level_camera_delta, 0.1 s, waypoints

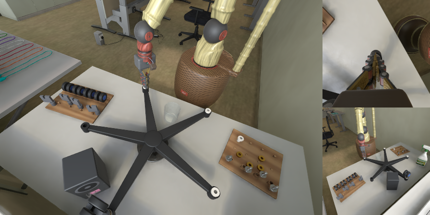R -56 546 602, -1 100 0, 84 1 54, 0. Base. Camera 679, 4 78 63, 100 -6 0

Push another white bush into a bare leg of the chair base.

R503505501500500498515 B501500500
